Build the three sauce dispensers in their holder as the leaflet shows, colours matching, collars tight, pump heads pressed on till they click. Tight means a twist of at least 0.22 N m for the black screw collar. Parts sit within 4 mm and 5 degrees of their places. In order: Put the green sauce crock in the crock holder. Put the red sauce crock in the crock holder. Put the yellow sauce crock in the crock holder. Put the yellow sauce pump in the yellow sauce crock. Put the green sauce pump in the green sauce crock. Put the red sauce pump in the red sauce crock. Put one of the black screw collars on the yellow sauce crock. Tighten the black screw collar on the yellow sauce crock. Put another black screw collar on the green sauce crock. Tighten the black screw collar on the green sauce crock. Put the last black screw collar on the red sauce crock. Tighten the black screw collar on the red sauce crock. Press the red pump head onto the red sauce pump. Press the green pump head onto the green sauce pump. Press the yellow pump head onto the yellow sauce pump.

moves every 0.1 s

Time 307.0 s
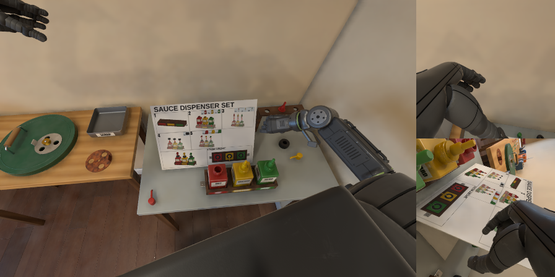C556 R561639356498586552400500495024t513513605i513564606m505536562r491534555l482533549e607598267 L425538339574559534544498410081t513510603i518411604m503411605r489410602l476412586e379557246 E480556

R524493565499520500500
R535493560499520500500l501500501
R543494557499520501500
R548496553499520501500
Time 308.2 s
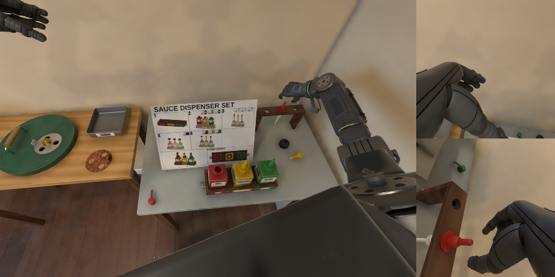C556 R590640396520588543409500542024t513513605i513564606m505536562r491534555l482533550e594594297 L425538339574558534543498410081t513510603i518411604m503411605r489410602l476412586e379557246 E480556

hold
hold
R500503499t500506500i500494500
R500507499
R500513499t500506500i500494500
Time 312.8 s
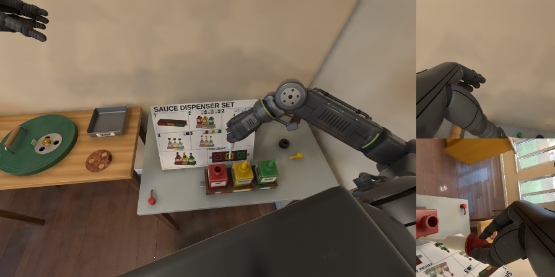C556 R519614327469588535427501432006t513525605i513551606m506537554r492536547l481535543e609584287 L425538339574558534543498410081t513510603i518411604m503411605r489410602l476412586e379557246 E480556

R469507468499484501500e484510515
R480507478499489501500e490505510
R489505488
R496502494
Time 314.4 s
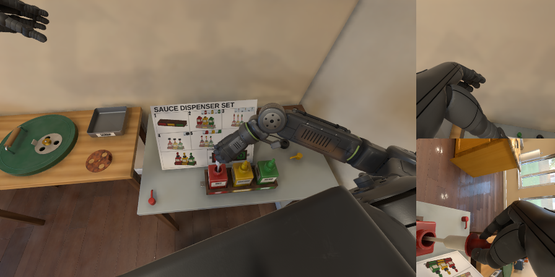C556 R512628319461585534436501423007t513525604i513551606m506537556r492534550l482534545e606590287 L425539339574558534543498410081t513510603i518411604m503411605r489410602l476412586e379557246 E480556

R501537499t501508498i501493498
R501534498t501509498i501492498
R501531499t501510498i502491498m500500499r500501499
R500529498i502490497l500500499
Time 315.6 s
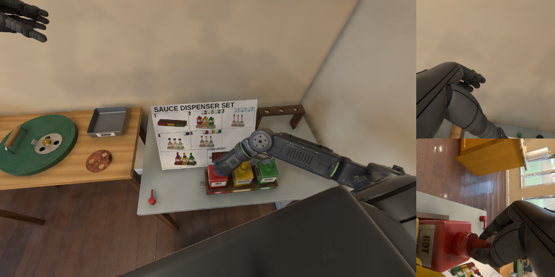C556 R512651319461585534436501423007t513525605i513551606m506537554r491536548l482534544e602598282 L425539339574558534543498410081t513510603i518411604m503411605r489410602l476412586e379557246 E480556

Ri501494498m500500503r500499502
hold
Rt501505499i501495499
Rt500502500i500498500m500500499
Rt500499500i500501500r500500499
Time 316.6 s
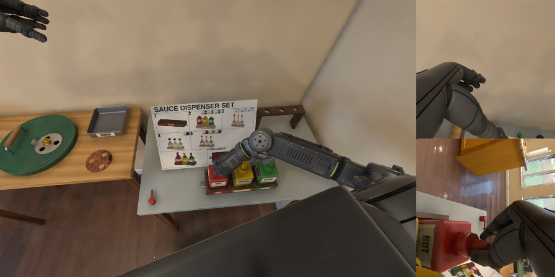C556 R512651319461585534436501423012t512521605i512554606m506537556r491535549l482534545e602598282 L425539339574558534543498410081t513510603i518411604m503411605r489410602l476412586e379557246 E480556

R501482499i500511499m500501503r500498503
R501471499m499501503r500498503l500500501
R501463499t500498500m499499504l500500501
R500463499r500500502l500500501
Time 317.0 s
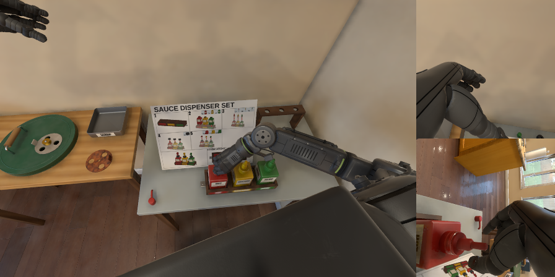C556 R512645319461585534436501423025t512514604i512565605m505538559r492533552l482534546e604595283 L425539339574558534543498410081t513510603i518411604m503411605r489410602l476412586e379558246 E480556

R500469499m500499503l500500501
R500481499i500499500l500500501
Rr500500501l500500501
Rl500500501
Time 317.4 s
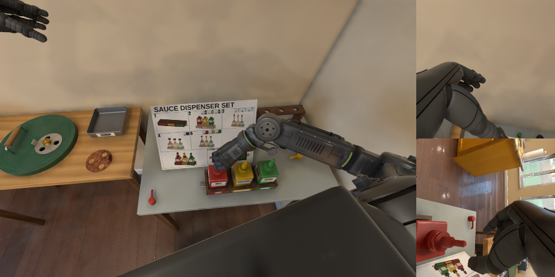C556 R512635319461585534436501423025t512513605i512565605m505537562r492533554l482534548e605592285 L425539339574558534543498410081t513510603i518411604m503411605r489410602l476412586e379558246 E480556

Rr500501501l500500501
R500499499l500500501
hold
Ri500501501m500500501r500500501
Rt500495501i501507502m500501509
Rt500486501i502515501m499508527
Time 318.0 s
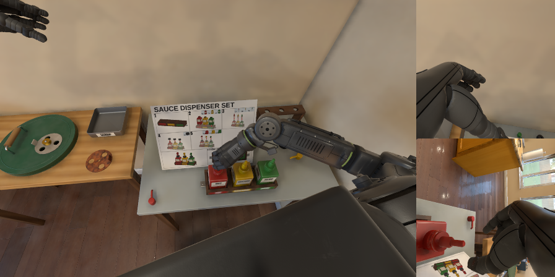C556 R512635319461585534436501423029t512511605i513569607m505536567r492534556l481534549e605592285 L425539339574558534543498410081t513510603i518411604m503411605r489410602l476412586e379557246 E480556

Rt500480499i505520499m498531540l501499501
Rt501481498i505515498m500550533
Ri505510498m501540517
Rm502524502
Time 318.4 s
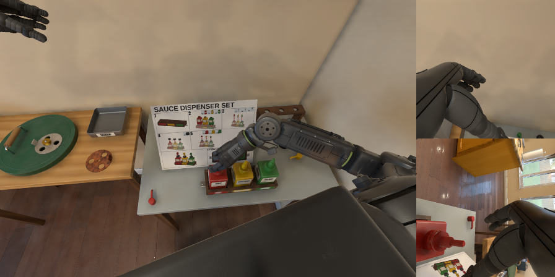C556 R512635319461585534436501423081t513490604i519587605m505582606r492534556l482533550e605592285 L425539339574558534543498410081t513510603i518411604m503411605r489410602l476412586e379557246 E480556

Rm501511499
hold
hold
hold
R503495500500501500500t500509501i500495501m500495500
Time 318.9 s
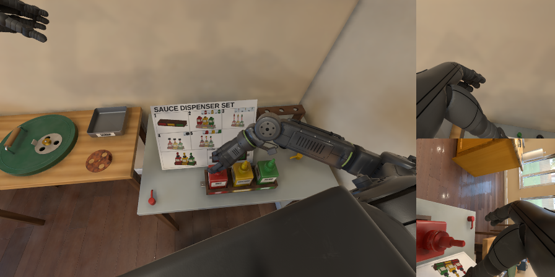C556 R512635319461585534436501423081t513489603i519589604m505590605r492534556l482533550e605592285 L425539339574558534543498410081t513510603i518411604m503411605r489410602l476412586e379557246 E480556

R506491502499504500500
R515490508497510501500i500495501m500495500
R526493514495517501500i501496500m500495500
R540500523492527502500t500505501i500498500m500497500r500500499
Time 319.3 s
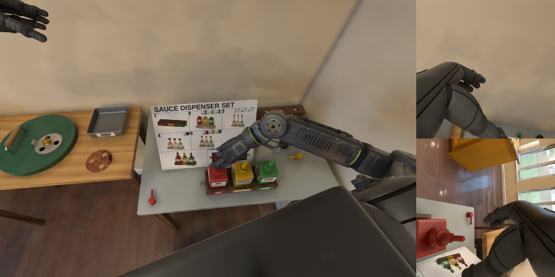C556 R515633320463586535431499428073t513498604i519583606m505584605r492534556l482533550e609588284 L425539339574558534543498410081t513510603i518411604m503411605r489410602l476412586e379557246 E480556

R551507529490535503500t499500500i500498500m500497500
R560513534488540503500
R564517537488543503500
R565520539487544503500
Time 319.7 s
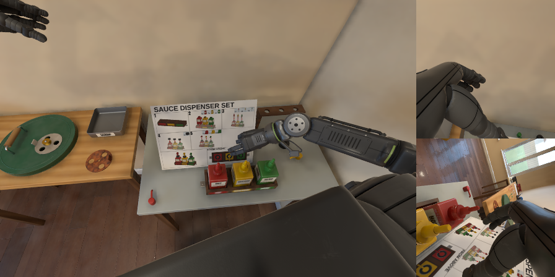C556 R534636332476590536406488467069t512499604i520581606m505581605r492534555l482533550e617576278 L425539339574558534543498410081t513510603i518411604m503411605r489410602l476412586e379558246 E480556

R564524539487545503500t500499500
R563528538487546503500
R562532537487546502500
R561537536487546502500
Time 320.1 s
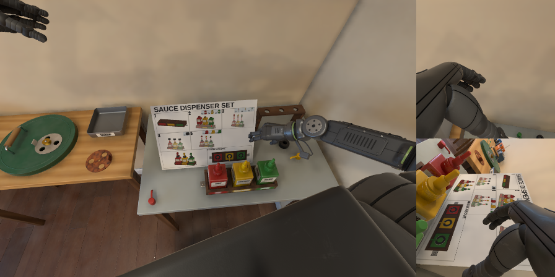C556 R556645345490595530403483520070t512498604i520581606m505581605r492534555l482533550e620574274 L425539339574558534543498410081t513510603i518411604m503411605r489410602l476412586e379558246 E480556

R560541535487545503500
R558543535487545503500
R557544534487545503500
R556545534487545502500
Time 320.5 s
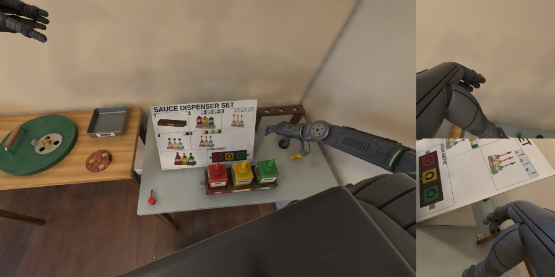C556 R576659357498599517427487567070t512498604i520581606m505581605r492534555l482533550e616580276 L425539339574558534543498410081t513510603i518411604m503411605r489410602l476412586e379557246 E480556

R555545533488543502500
R548544529489538502500
R539541523491531501500
R526534515494522500500
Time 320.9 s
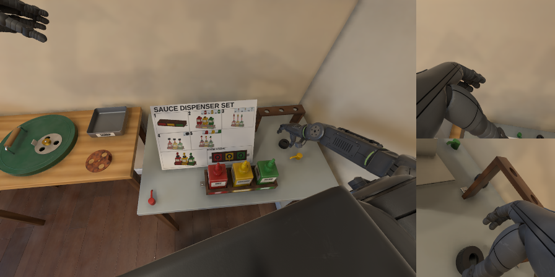C556 R593674366499600503464497593070t512498604i520581606m505581605r492534555l482533550e608590282 L425539339574559534544498410081t513510603i518411604m503411605r489410602l476412586e379557246 E480556

R515525508496513499500
R506515503499507499500
R502507501
hold
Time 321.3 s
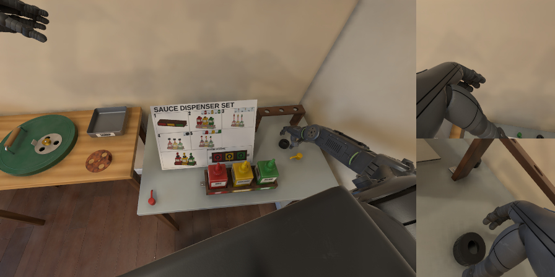C556 R597681368500600500476500597070t512498604i520581606m505581605r492534555l482533550e603595285 L425539339574558534543498410081t513510603i518411604m503411605r489410602l476412586e379557246 E480556

R500500500500500500500
R499499499
hold
R499499499
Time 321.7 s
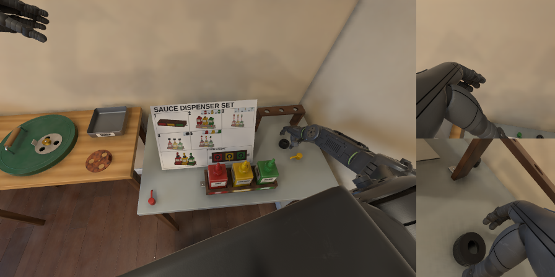C556 R597681369500600500476500597070t512498604i520581606m505581605r492534555l482533550e602595285 L425539339574558534543498410081t513510603i518411604m503411605r489410602l476412586e379557246 E480556

R499501499t500506500i500496500m500494500
R499503499t500512500i500490500m500489500
R499508498t500512500i500490500m500488500
R499513498t500512500i500490500m500488500
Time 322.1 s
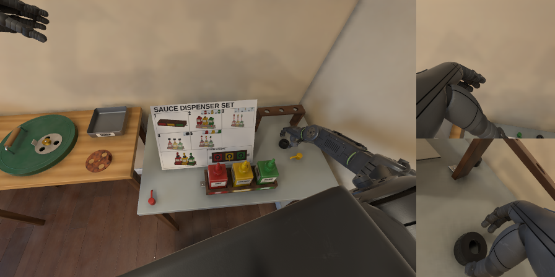C556 R597682369500600500476500597052t512507604i520572606m505571605r492534555l482533550e601596285 L425539339574558534543498410081t513510603i518411604m503411605r489410602l476412586e379557246 E480556

R499515498t500504500i500492500m500495500
R499513498500500499500t500504500i500496500m500496500
R499509498t501503500
Rt501517497i500494499m500491498r500500498l500500499
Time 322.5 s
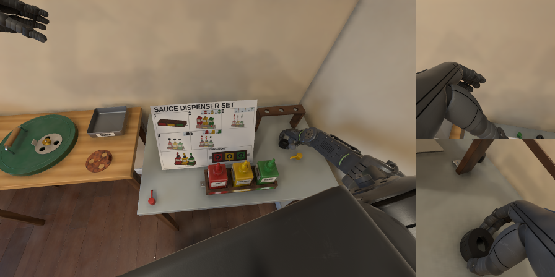C556 R597686368500600500476500597043t512511605i520567606m505567605r492534555l482533550e598599286 L425539339574558534543498410081t513510603i518411604m503411605r489410602l476412586e379558246 E480556

Rt502529493i499487498m500485496l500500498
Rt502530492i499487497m500485495r500500497
Rt502527493i499487498m500484496l501500498
Rt501523495i499489498m500486497r500500498l501500498
Rt501520496i499491499m500488498r500500498
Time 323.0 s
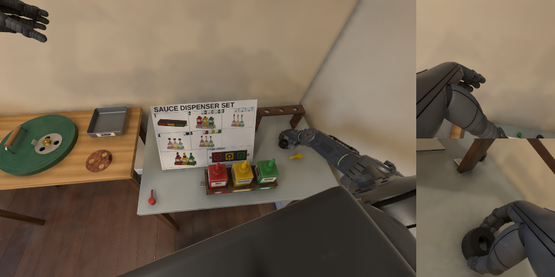C556 R597687368500600500476500597040t513513604i520565605m505566605r492533551l483533546e597600287 L425539339574558534543498410081t513510603i518411604m503411605r489410602l476412586e379558246 E480556

Rt500516497i499493499m500490498r500500498l500500498
Rt500513498i499495499m500492498r500500498
Rt500510499i499496500m500493499r500500498l500500498
Rt500509499i499497500r500501498
Rt500510499i499496500l500501498
R500500498500499500500t500514498i499495499m500492498
R498494497500497500500i500494499m500491498r500501499
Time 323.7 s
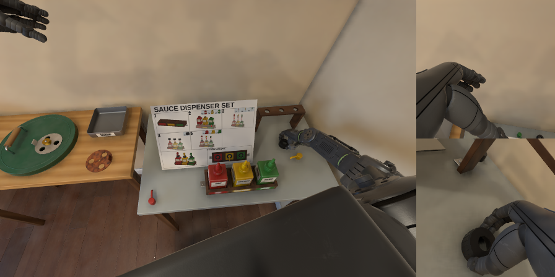C556 R597687368500600500475500597041t513512604i520566605m505566605r492534548l482534543e597600287 L425539339574558534543498410081t513510603i518411604m503411605r489410602l476412586e379558246 E480556

R495487494500494500500t500515498l500501499
R488475489500487500500t501515498
R480464483500479500500r499501499e531473487
R470453475500469501500e535465486
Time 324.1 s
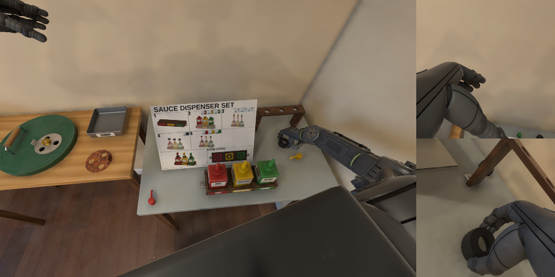C556 R592679365501600500460500592041t513512604i520565605m506566605r492535547l482535543e604595283 L425539339574558534543498410081t513510603i518411604m503411605r489410602l476412586e379557246 E480556

R462446469500461501500t501514498
R456442465499455501500
R454442463499453501500
R452443462499452501500
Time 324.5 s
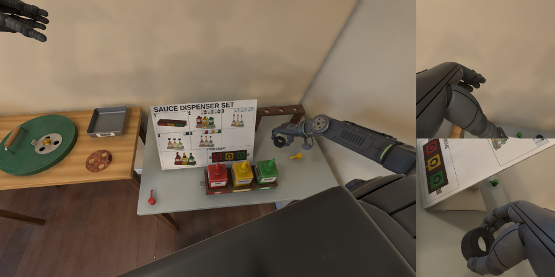C556 R578660354501600501421501562041t513512604i520565605m506566605r491536547l482535542e614581280 L425538339574558534543498410081t513510603i518411604m503411605r489410602l476412586e379557246 E480556

R452445461499451501500
R450448460499451501500
R448453458498451501500
R446457456498452501500
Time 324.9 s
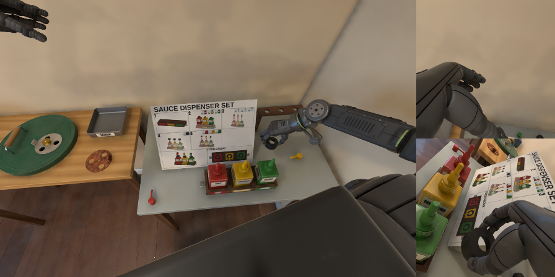C556 R561644341501600501401501511041t513512604i520565605m506566605r491536547l482535542e618571281 L425539339574558534543498410081t513510603i518411604m503411605r489410602l476412586e379557246 E480556

R445462454499452501500
R446468455499454501500
R449476458499457501500e482524518
R458488465499465501500e480522520
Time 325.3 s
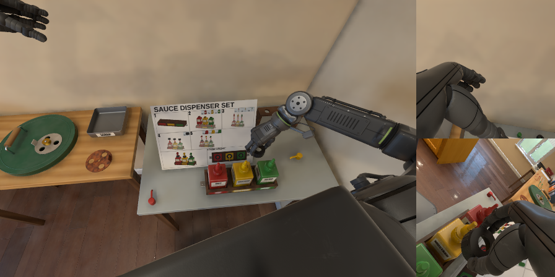C556 R544634327500600500408500460041t513512604i520565605m506566605r491536547l482535542e615575285 L425539339574558534543498410081t513510603i518411604m503411605r489410602l476412586e379557246 E480556

R467499473499473501500e482517519
R479508483499483501500e486514513
R489512490500490500500e491509508
R496510495500496500500
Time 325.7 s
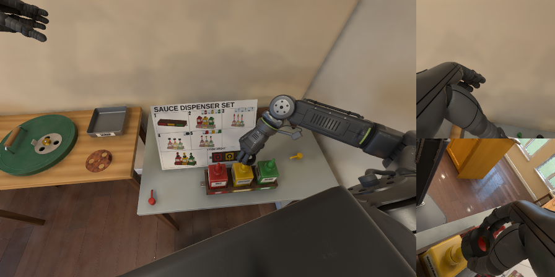C556 R537636322500600500418500443041t513512604i520565605m506566605r491536547l482535542e610580290 L425539339574558534543498410081t513510603i518411604m503411605r489410602l476412586e379557246 E480556

hold
hold
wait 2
R499501499
R499504499e498500503
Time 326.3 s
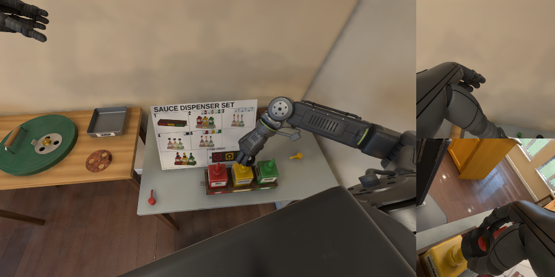C556 R537637322500600500418500443041t513512604i520565605m506566605r491536547l482535542e609580290 L425539339574558534543498410081t513510603i518411604m503411605r489410602l476412586e379557246 E480556

R498510499e497500505
R498516499e496503504
R499523499
R499526499
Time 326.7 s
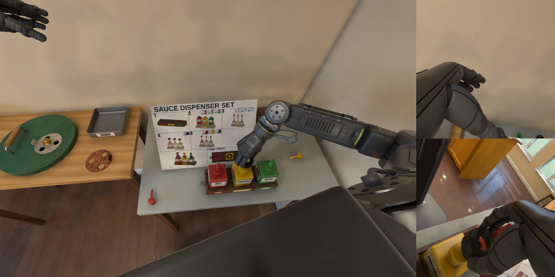C556 R536642322500600500418500443041t513512604i520565605m506566605r491536547l482535542e608581291 L425538339574558534543498410081t513510603i518411604m503411605r489410602l476412586e379557246 E480556

R500526498
R500522498
R500517498
R500512499
